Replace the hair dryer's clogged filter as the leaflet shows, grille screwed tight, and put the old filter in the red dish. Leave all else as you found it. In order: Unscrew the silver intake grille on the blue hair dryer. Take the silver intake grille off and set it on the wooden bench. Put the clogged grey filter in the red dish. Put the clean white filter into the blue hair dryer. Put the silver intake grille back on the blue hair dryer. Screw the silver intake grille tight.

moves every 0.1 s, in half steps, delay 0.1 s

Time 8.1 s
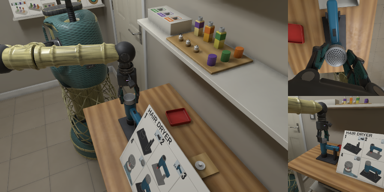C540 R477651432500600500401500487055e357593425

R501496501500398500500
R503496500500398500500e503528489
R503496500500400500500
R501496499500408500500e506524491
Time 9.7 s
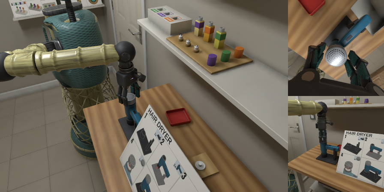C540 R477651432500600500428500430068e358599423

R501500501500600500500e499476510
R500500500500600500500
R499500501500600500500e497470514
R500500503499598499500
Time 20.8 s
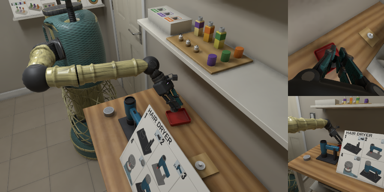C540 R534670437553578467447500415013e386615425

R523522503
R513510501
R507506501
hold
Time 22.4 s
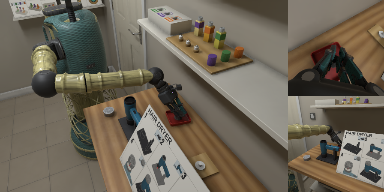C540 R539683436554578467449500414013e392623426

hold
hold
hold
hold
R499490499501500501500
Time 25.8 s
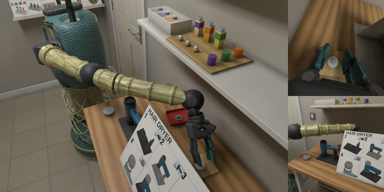C540 R551677365517577438404499473034e433632452

R500524503
R501518501
R500510500
hold
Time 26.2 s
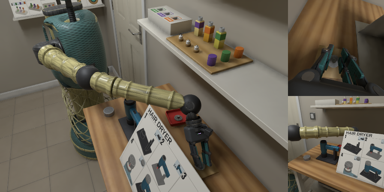C540 R551682366518575436404500473026e430633449

R499498501
R499498501500500500474
hold
hold
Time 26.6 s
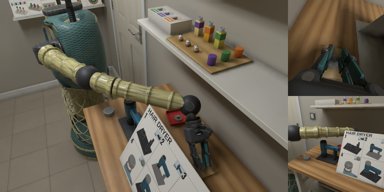C540 R551683366518575436404500473024e430633449

hold
hold
hold
R496490504
R490478513501498501500e476482482
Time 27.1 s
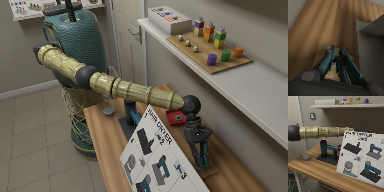C540 R551683366518575436404500473013e430633449

R478466531501494501500e450462463
R465458547501492501500e431450450
R454452561503488503500e419440449
R450448571504486504500e417436456
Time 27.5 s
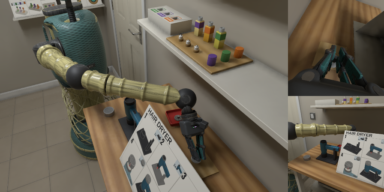C540 R546677372520575437405499469013e420626442

R449448576504484504500e419440463
R449446576504480504500e418446467
R443446570504476504500e413452469
R439448566506472503500e406460467
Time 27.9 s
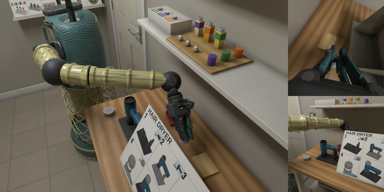C540 R535665388526576441410497457013e401612433

R433450563506470500500e401466467
R427454560503470500500e395470470
R422458558501474499500e396476475
R417462556501478499500e398482479
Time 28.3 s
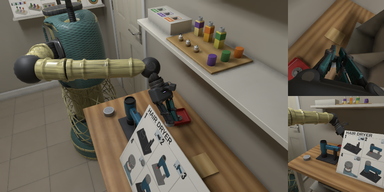C540 R521654402538577449421498439013e379604426

R416466555501482499500e402482486
R417468554501486499500e407482490
R417468556503488500500e414484494
R416470558501488501500e414486497
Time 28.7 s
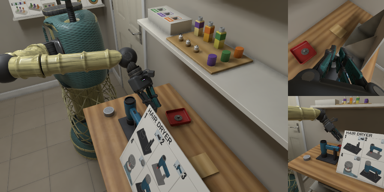C540 R502646414546576454430499428013e357600422

R419472555500490500500e418488501
R423476553500492500500e425490502
R441486543500492500500e442496502
R459500530e460500501
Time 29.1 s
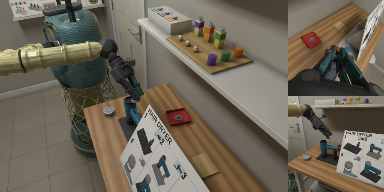C540 R484640427551575458436500423013e339597422

R478510517501498501500
R492512509500498500500
R500510503
R500508500
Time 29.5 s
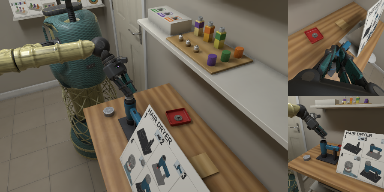C540 R478641431552575459438500421013e333598422

hold
hold
hold
R500508500
R500514500
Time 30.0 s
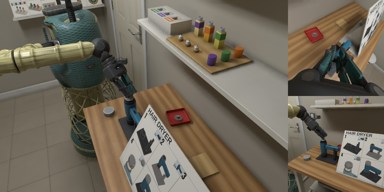C540 R478642431552575459438500421013e333598422

R501516501
R501512501
R501510501
R500510500
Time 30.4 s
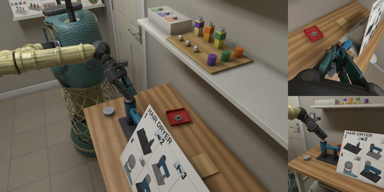C540 R478646431552575459438500421013e333599422

hold
hold
hold
R501504501501500501513
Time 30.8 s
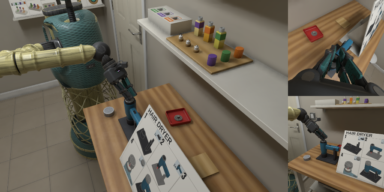C540 R478647431552575459438500421013e333599422

hold
R501500501500500500500
Re500508497
R499496501
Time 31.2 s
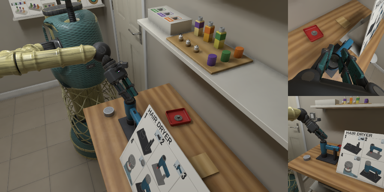C540 R479647431552575459438500421026e333599422

R496490501501500501500
R485492510503498506500
R471506522504496510500
R455526529507496515500e480502500
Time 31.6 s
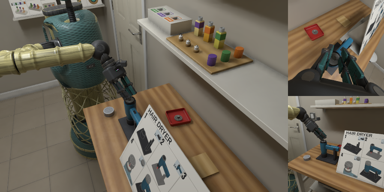C540 R476646433550577461439499421026e332599422

R444544535509494520500e479508499
R437558542515490528540e480510497
R433564543520488536540e487512496
R431568542526484545540e500514494
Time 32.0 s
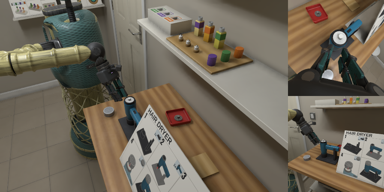C540 R463656441538588471444496417034e327600422

R433570538529480548540e513520493
R442566533527482543500e517520491
R454554528522486535500e517520491
R468540522517490525500
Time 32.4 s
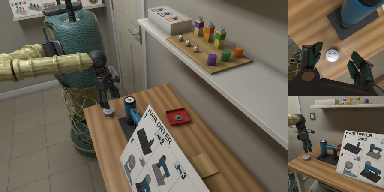C540 R449671449510599493457498410084e328604420

R482528513510494515500
R489518506506498508500
R494510503
R497504503501500501500
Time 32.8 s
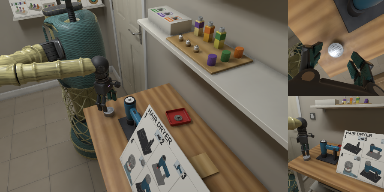C540 R445676451501600500460500408084e330607419

hold
hold
hold
hold
R501518501500500500490
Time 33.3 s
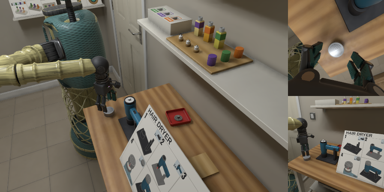C540 R445677452500600500461500408084e330607419

R501536501
R501546501e507524493
R500544500e507524493
R500536500e503518494
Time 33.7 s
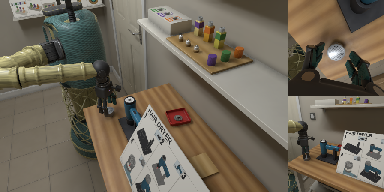C540 R445683452500600500461500408074e331610418

R501524501e503510497
R500514503e501506499
Re503504500
hold
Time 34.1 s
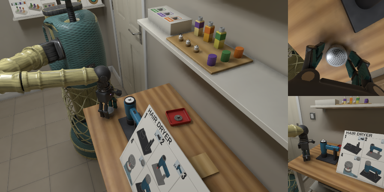C540 R445689452500600500461500408074e332613417

R500498500500500500460
R500498500500500500460
R500500500500500500460
R500500500500500500460
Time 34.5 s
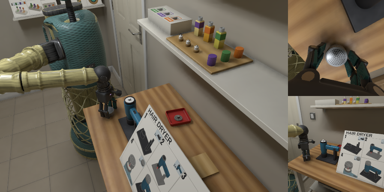C540 R445689452500600500461500408058e331613417

R501500501500500500490
R501500501500500500490
R500500500500500500490
hold
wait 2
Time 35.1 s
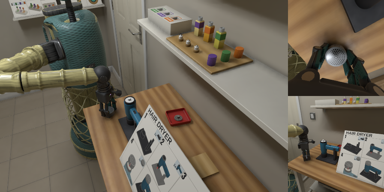C540 R445689452500600500461500408055e331613417

hold
R501484501499498501500
R503464500
R508438497500498500500e502476507
R514418494500496500500e503470508
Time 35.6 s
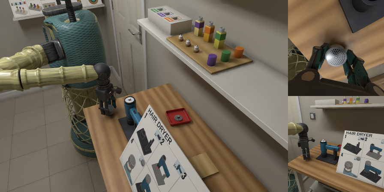C540 R446684452500600500461500408055e331611418

R520406488501492501500e509462511
R524400487501488501500e514458514
R532400484500486500500e521462512
R538404478499484499500e530464512
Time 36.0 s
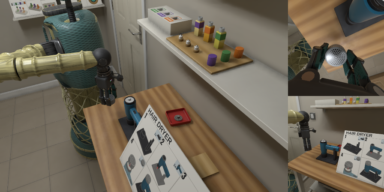C540 R450663449500600500468500405055e333603420

R551416471499484501500e543470511
R563430464499484501500e557476511
R576450457499486499500e567484509
R580468452499490499500e569492506
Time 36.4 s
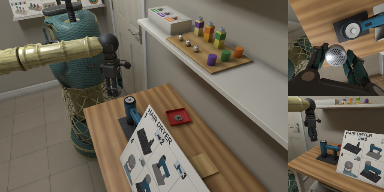C540 R462645442500600500480500402055e342596423

R570490457500492500500e564502503
R555506467499494499500e551508502
R534514480497496500500
R517514491
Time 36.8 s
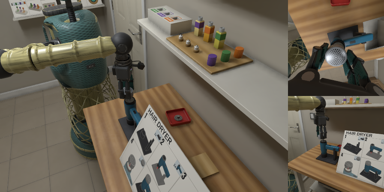C540 R476643433500600501486501401055e356596424

R507512496499500499500
R501510499
hold
hold
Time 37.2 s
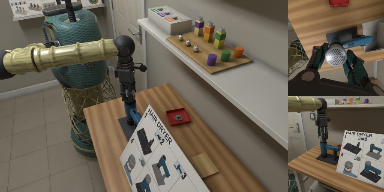C540 R477645432500600500486500401055e358597424

R501500501
hold
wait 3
R500506500
R503514500
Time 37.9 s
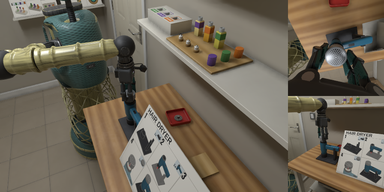C540 R477645433500600500486500401055e358597424

R503516500
R501516501
R499516501
R499516501
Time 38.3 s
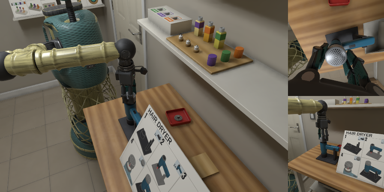C540 R478649432500600500486500401055e358598423

hold
hold
R501502501500538500500e501496501
R501504501500578500500
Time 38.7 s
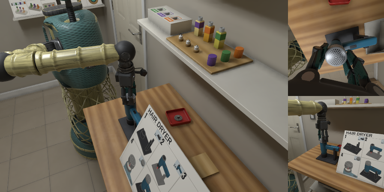C540 R477651432500600500486500401055e358599423

R501504501500596500500e499476510
R501504501500602500500
R501504501500604500500e499472513
R501504501500602500500
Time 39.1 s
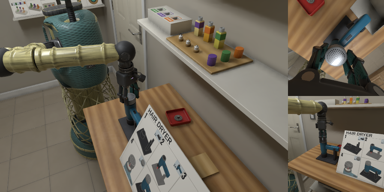C540 R477651432500600500427500432055e357594425

R501504501500602500500e500472514
R501504501500602500500
R501504501500602500500e502470516
R501504501500602500500
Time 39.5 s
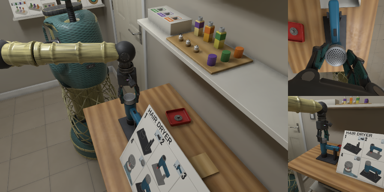C540 R477651432500600501400500503055e357587428

R501504501500604500500e503466520
R501504501499606501500
R501504501500608500500e506462525
R501504501500608500500e506462525
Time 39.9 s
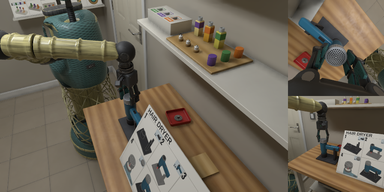C540 R477651432500600501433500574055e358579433

R501504501499606501500e509460528
R501504501499608501500
R501504501499608501500e513456535
R501504501499608501500
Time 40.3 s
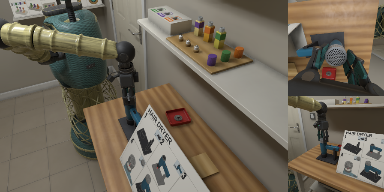C540 R477651432500600501509499600055e360570439

R501504501499606501500e518454542
R500504503499608501500
R500506503499608501500e522456546
R500506503499606501500
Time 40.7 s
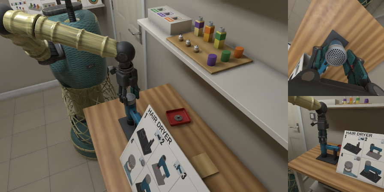C540 R477651432501600500580499560055e363560448

R500506503499606501500e529456553
R500506503500608503500
R500506503501606501500
R500506503499606501500e539462563
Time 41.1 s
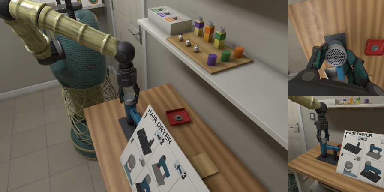C540 R477651432501600500598499482055e368550460

R500506503500608503500
R500506503501608501500e545468569
R500506503500606503500
R499506504500606503500e551476571
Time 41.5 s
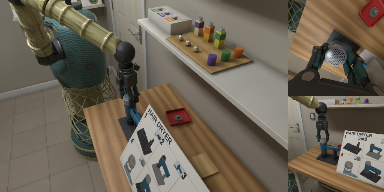C540 R478651432501600500554499416055e377542474

R499506504500602503500
R497506503500594503513e550488563
R499506504500566503500
R497506503501528501500
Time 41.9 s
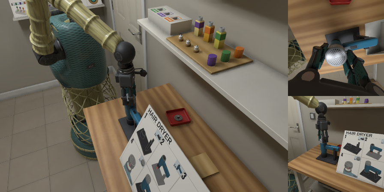C540 R478651432501600499480500402056e387537489

R500500500
hold
R501500501500480500500e509500508
R501500501500450500500
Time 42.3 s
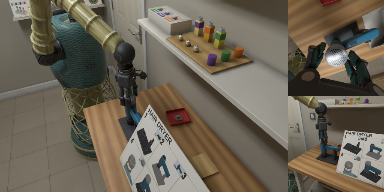C540 R477652432500600500467500405068e389537492

R500500500500424500500
R499500499500408500500
R499500499500402500500
R501498501500400500500e454522430
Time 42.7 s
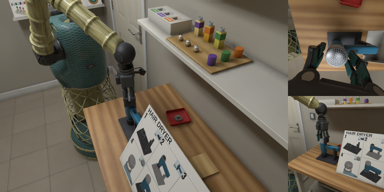C540 R477652432500600500520500402068e385539485

R501500501501400501500
R500500497503402500500e458530431
R500500500501410499500
R501498501500426500500e471526452
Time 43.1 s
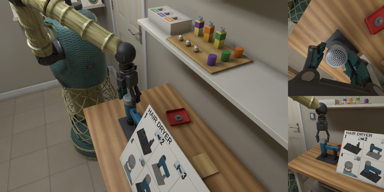C540 R477652432500600500582500443068e375544471

R500498503500454500500
R500502500500482500500
R501500501500496500500
R501498501500500500460
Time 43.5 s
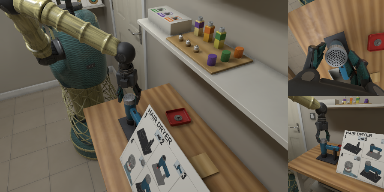C540 R477652432500600500598500478068e371548464

R500500500500500500460
R500500500500500500460
R499502501500502500490
R499502501500502500490
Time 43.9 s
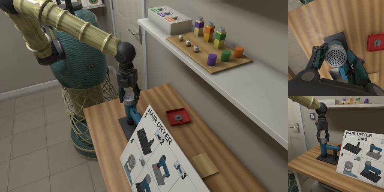C540 R478651432500600500598500479056e371548464

R499502501501516501490
R499502501500542500500
R499502501500566500500e523478539
R499502501500582500500
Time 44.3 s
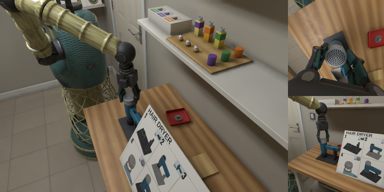C540 R478651432500600500593499464056e372546467

R499502501500590500500e535474556
R497502503499592501500
R497502503499590501500e542480560
R497502503500590503500
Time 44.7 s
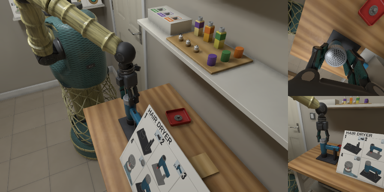C540 R478651432501600500552499415056e380540479

R497502503500580503500
R497502503499562501500e532492542
R497502503500548503500
R497502503500540503500
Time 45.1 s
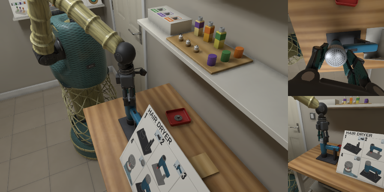C540 R478651432501600500498500400056e387538489

R497502503500528503500
hold
hold
R499502504500506500520
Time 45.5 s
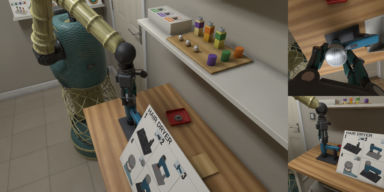C540 R478651432500600500481500402056e390537493

hold
hold
hold
R501496499
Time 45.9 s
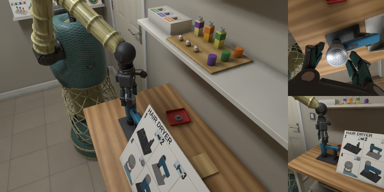C540 R477652433500600500479500402076e391537494

R500476500
R499458501499498496500
R493450507494484486500
R486448512488468475524e407464499
